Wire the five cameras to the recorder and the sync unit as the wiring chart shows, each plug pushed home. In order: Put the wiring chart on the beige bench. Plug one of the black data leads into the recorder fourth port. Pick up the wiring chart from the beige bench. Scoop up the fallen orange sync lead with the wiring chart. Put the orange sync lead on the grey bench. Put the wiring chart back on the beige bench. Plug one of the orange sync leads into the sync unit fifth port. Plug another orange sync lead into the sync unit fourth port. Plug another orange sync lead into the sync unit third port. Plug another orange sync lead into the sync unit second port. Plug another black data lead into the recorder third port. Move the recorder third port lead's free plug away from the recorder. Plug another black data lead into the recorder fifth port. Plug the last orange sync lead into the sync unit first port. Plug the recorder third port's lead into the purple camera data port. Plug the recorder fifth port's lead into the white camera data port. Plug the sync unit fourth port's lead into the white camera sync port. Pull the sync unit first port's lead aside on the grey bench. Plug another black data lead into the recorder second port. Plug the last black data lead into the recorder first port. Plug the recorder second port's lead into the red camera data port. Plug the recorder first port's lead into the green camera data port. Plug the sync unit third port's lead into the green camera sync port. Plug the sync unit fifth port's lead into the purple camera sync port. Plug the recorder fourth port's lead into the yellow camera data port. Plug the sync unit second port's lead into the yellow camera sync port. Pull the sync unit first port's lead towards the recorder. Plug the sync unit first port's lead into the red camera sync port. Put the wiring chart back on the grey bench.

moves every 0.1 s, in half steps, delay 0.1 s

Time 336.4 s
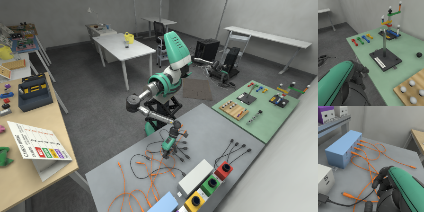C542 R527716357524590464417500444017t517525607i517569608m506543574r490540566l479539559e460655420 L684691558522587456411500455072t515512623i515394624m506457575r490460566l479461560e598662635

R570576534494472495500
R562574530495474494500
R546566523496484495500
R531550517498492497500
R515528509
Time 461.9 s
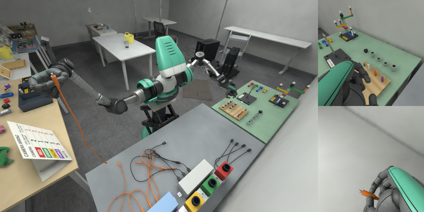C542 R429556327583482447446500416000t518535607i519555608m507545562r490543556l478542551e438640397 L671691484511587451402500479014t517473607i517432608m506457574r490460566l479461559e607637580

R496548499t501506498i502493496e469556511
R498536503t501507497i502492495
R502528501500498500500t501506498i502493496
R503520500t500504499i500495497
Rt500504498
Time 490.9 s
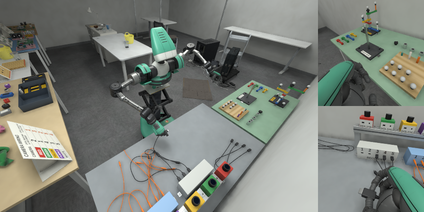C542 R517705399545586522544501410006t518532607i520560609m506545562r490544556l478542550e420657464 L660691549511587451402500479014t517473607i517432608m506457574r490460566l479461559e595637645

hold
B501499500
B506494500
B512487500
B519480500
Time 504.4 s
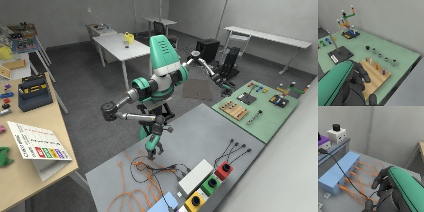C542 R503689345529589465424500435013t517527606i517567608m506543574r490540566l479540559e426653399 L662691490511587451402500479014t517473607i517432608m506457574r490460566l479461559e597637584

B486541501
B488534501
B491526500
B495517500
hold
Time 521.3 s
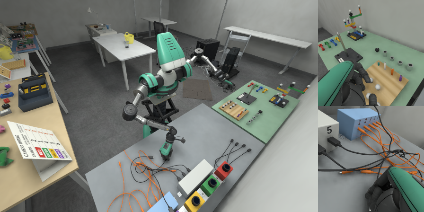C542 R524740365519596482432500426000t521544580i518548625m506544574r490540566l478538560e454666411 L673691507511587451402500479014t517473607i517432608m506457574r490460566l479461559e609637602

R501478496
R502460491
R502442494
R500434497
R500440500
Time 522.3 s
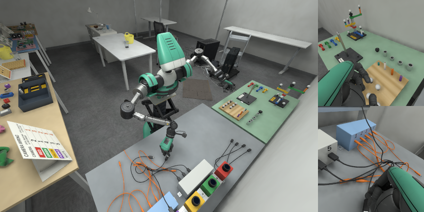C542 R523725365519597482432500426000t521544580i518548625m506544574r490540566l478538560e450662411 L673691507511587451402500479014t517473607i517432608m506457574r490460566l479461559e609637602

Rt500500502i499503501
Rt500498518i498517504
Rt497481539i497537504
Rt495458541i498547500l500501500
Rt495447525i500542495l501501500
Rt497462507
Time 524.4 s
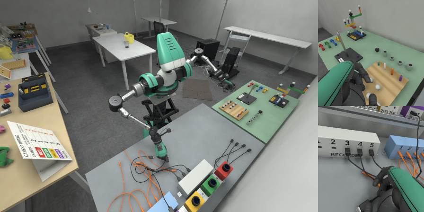C542 R520730365537592509520501402020t516523606i517573607m506544573r490540565l479539559e427660426 L673691507511587451402500479014t517473607i517432608m506457574r490460566l479461559e609637602

R494514495503450490500t501499501i500499501m500500501r500500501l500500501
R494514495503452492500i500498500
R495514496503454492500t500502499i500497499
R496514495503450492500t501510496i502489496m500500497r500500497l501500498
R496514495505446494500t500501500i500500501m500500499r501500500l501500500e535508471
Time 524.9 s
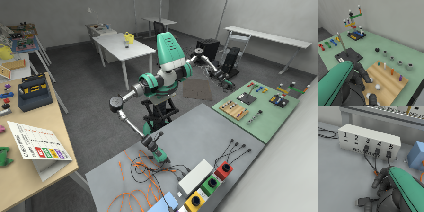C542 R519733365536589527558501419017t517524606i517569607m506544574r490540566l478539560e429661425 L673691507511587451402500479014t517473607i517432608m506457574r490460566l479461559e609637602

R498516496506444492500i500502501m500500501r500500501
R501516496506448492500m500500502
R498516499505462494500
R500508500
hold
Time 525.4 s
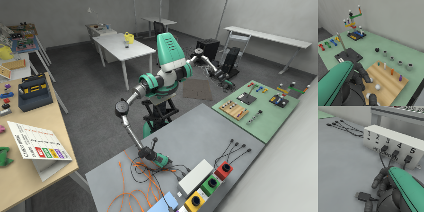C542 R518738364526586543586500448017t517524607i517569608m506544574r490540566l479539560e439665417 L673691507511587451402500479014t517473607i517432608m506457574r490460566l479461559e609637602

hold
R500502503499498502500
R501506506
R502508507500496500500
R500510507500496500500
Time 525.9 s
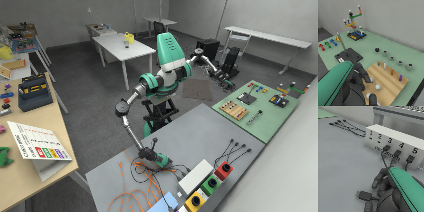C542 R518738365525587543586500449017t517524607i517569608m506544574r490540566l479539560e440665417 L673691507511587451402500479014t517473607i517432608m506457574r490460566l479461559e609637602

R501508508
R501508508499498502500
R501510508
R501510506500498500500
R499510504
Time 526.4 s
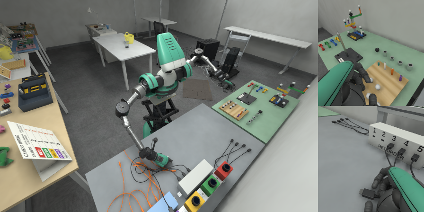C542 R518741367524587544587501451017t517524607i517569608m506544574r490540566l479539560e440666417 L673691507511587451402500479014t517473607i517432608m506457574r490460566l479461559e609637602

R500510503
R500512503
R500512500
R500512500
R500512500
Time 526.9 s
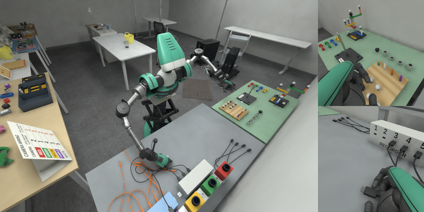C542 R518744367524587544588500452017t517524607i517569607m506544574r490540566l479539560e441667417 L673691507511587451402500479014t517473607i517432608m506457574r490460566l479461559e609637602

R500512500
R500512500
R499498502
hold
Rt499500500i499500501
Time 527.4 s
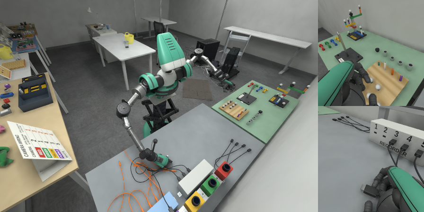C542 R518745367524587544588500452017t517524606i517569607m506544574r490540566l479539560e441668416 L673691507511587451402500479014t517473607i517432608m506457574r490460566l479461559e609637602

hold
hold
R500500500
Rt501504500i501495500
Rt501505500
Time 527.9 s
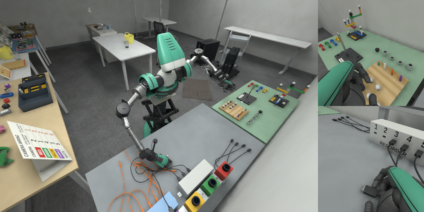C542 R518745367524587544588500452017t517525606i517569608m506543574r490540566l479539560e441668417 L673691507511587451402500479014t517473607i517432608m506457574r490460566l479461559e609637602

Ri501495500
Ri500495500
Ri500495500
Rt500502500i501495500
Rt500503500i501495500
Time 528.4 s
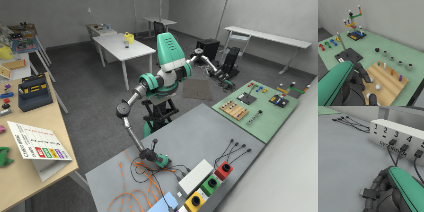C542 R518745367524587544588500452008t518530606i518562608m506543574r490540566l479539560e441668417 L673691507511587451402500479014t517473607i517432608m506457574r490460566l479461559e609637602

Rt500500499i500498499
R500502500t500503498i500495497m500500499r500500498l500500499
Rt500507497i501493496m500500497r500500497l500500497
R500504500
Ri501492497m500500497r500500497l501500497
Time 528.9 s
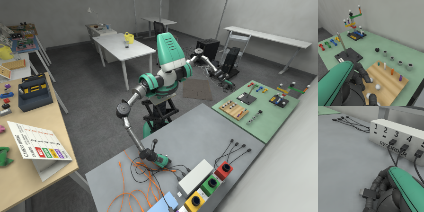C542 R519745367524587544588500452006t518531606i518560608m506544572r490540564l479539558e441668417 L673691507511587451402500479014t517473607i517432608m506457574r490460566l479461559e609637602

Rt500507497m500500497r500500497l501501498
Rm500500497l501501498
Rm500500497r500500497l500500498
R500502500
Ri502491496m500500497r500501497l500500498
R500504500
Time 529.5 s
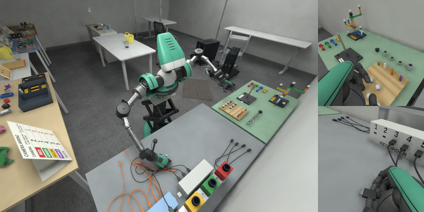C542 R518745367524587544588500452005t518532607i518560608m506544568r490540560l479540554e441668417 L673691507511587451402500479014t517473607i517432608m506457574r490460566l479461559e609637602

Rt500507497m500500497r500501498l500501498
hold
Rm500501498r500501498
hold
Rm500501499l500501499
R500500500500500500500t500508496i501490495r499502499
R500494500t501513494i502486493r499501500
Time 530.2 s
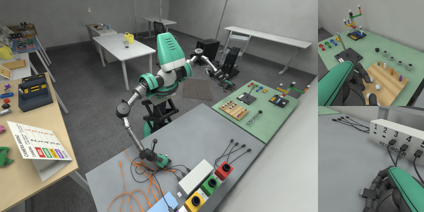C542 R518745367524587544588500452006t518532607i519560608m506545563r490542556l478541551e441668417 L673691507511587451402500479014t517473607i517432608m506457574r490460566l479461559e609637602

R500486500t501514492i503485491
R502472501t501514493i503485492
R502460501t500510495i502489494m500500499r500501499
R500444500t500507497i502491496
R500430500
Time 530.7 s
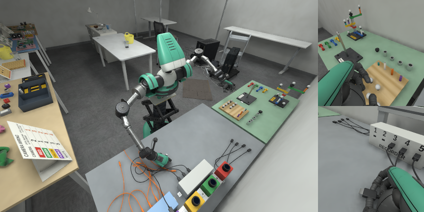C542 R519740367524587543588500452005t518532607i518560609m506545563r490543556l478542551e439666417 L673691507511587451402500479014t517473607i517432608m506457574r490460566l479461559e609637602

R500414500
R502402501
R500404500t500508496i501490494
R500418500t501510495i502488493
R500450500t501511494i503487492
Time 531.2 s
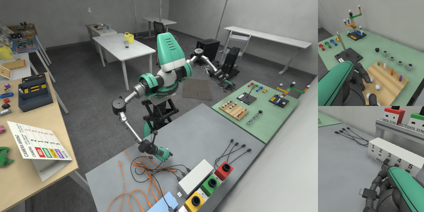C542 R519719367524587543587500451005t518532607i518560609m506545562r490543556l478542551e434661420 L673691507511587451402500479014t517473607i517432608m506457574r490460566l479461559e609637602

R500478500i503487493
Rt500507497i500491496
Ri498491495
hold
hold
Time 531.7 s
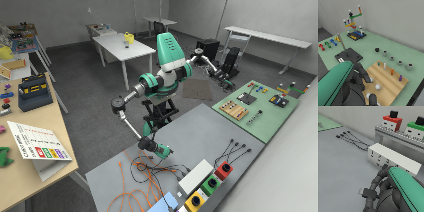C542 R518713367524587544588500452005t518532607i518560609m506545562r490543556l478542551e433660421 L673691507511587451402500479014t517473607i517432608m506457574r490460566l479461559e609637602

R496486502500512500500
R495472504500526500500
R490464507500538500500
R488466509500540500500
R484470511500540500500t500508496i502490495
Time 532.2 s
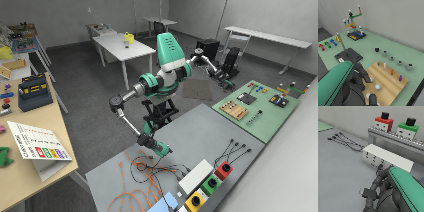C542 R518708368530587540579500439005t518532607i518560609m506545562r490543556l478542551e428659425 L673691507511587451402500479014t517473607i517432608m506457574r490460566l479461559e609637602

R485472513500540500500t501510495i503488494
R482474514500540500500t501511494i503487492
R482474514500540500500t501513493i502486491
R481476515500540500500t501514492i501485490e468500541
R479474517500540500500t501515492i502484490e471504541
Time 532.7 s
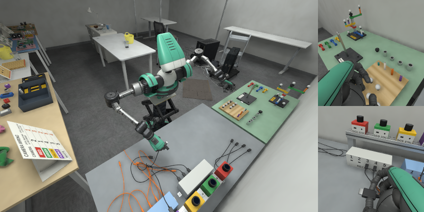C542 R514702370542587527554500416005t518532607i520560609m506545562r490543556l478542551e419657436 L673691507511587451402500479014t517473607i517432608m506457574r490460566l479461559e609637602

R479474517500540500500
R478474516500540500500
R479474517502536501500
R481470515500530500500
R488480509500518500500
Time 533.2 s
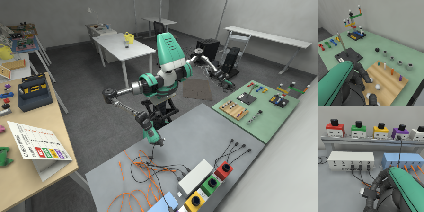C542 R509695374548587511523500403005t518532607i518559609m506545562r490543556l478542551e413657445 L673691507511587451402500479014t517473607i517432608m506457574r490460566l479461559e609637602

R495492504t501513494i503486492
Rt501508496i502490495
Rt501507497i502492496
hold
B500497502
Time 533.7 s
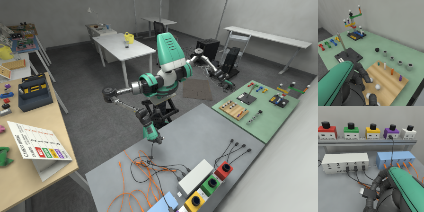C542 R507693375549587507515500401005t518532607i518560609m506545562r490543556l478542551e412657448 L673691507511587451402500479014t517473607i517432608m506457574r490460566l479461559e609637602

B502489506
B504477514
B506465521
B507455528
B509446532
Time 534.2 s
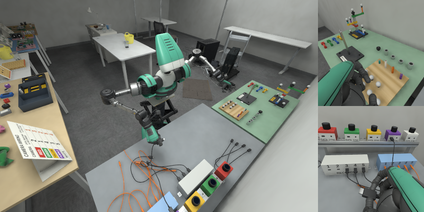C542 R508692370549587509518499402005t518532607i519560609m506545562r490543556l478542551e409657438 L669691507512587451403500475014t517473607i517432608m506457574r490460566l479461559e600637599

B510440536
B511437538
B511437539
B511439538
B510444534
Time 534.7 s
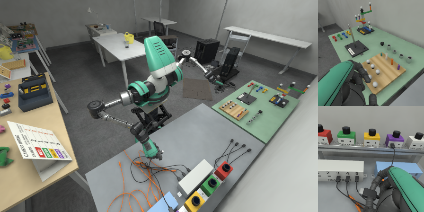C542 R506693347548587515530500405005t518532607i519560609m506545562r490543556l478542551e401657404 L650690503518587454407500464014t517473607i517432608m506457574r490460566l479461559e571637587

B508451530
B506460524
B504472517
B503485509
hold
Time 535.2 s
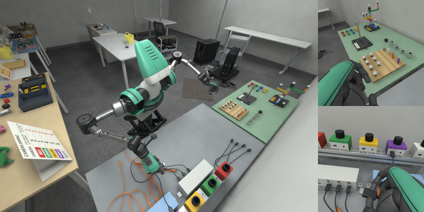C542 R508693330546587520539500408005t518532607i519560609m506545562r490543556l478542551e397657377 L635690499523587456411501455014t517473607i517432608m506457574r490460566l479461559e549637576

hold
hold
hold
hold
hold
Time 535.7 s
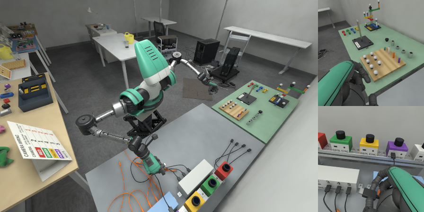C542 R509693329546587520540500408005t518532607i519560609m506545562r490543556l478542551e397657375 L635691499523587456411500454014t517473607i517432608m506457574r490460566l479461559e548637575

hold
R499498498500502500500
R487494487500512500500
R474490472500522500500
R466488463500532500500
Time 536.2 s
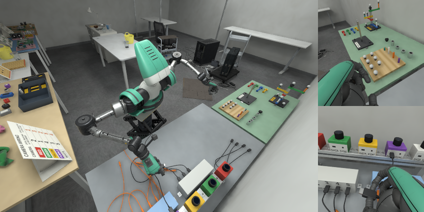C542 R508692328546587518537500407005t518532607i519560609m506545562r490543556l478542551e397657375 L635691499523587456411500454014t517473607i517432608m506457574r490460566l479461559e548637575

R464492460500538500500
R464494457500540500500
R464496454500542500500t500508496i501491495
R465496449498542501500t500507497
R465500449498540501500t500508496
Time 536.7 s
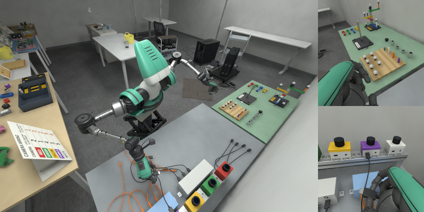C542 R499690318550586504507500400005t518532607i519560609m506545562r490543556l478542551e395656377 L635691499523587456411500454014t517473607i517432608m506457574r490460566l479461559e548637575

R467502447498540501500
R467504447500542500500t500507497
R469504443500542500500t500508496
R471506444500540500500
R473506445498540501500t500507497
